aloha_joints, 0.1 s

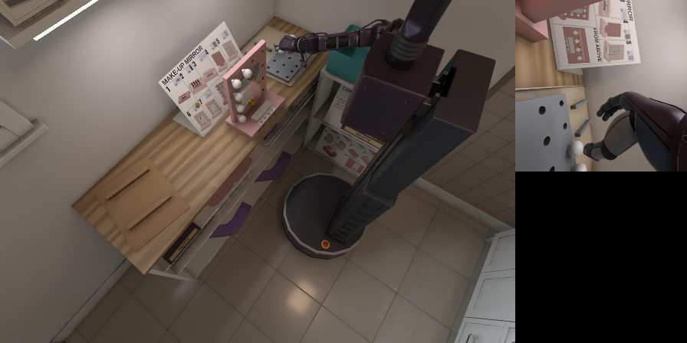R joints 12 57 -33 96 -4 -36 30, 527 -381 921, 39 -49 -78, 91 35 24, 46, tips 13 10 105, 20 68 105, 5 69 105, -8 34 55, -18 33 50. Torso joints 779. Base. Camera 74 592 1817, 24 -36 -90, -87 -50 -4
[0.217, 0.995, -0.585, 1.670, -0.062, -0.637, 0.522, 0.57, 0.013, 0.010, 0.105, 0.020, 0.068, 0.105, 0.005, 0.069, 0.105, -0.008, 0.034, 0.055, -0.018, 0.033, 0.050, 0.779, 0.000, 0.000, 0.000]

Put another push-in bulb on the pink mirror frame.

[0.450, 1.003, -0.746, 1.446, 0.296, -0.615, 0.332, 0.57, 0.013, 0.010, 0.105, 0.020, 0.068, 0.105, 0.005, 0.069, 0.105, -0.008, 0.034, 0.056, -0.018, 0.033, 0.050, 0.779, 0.000, 0.000, 0.000]
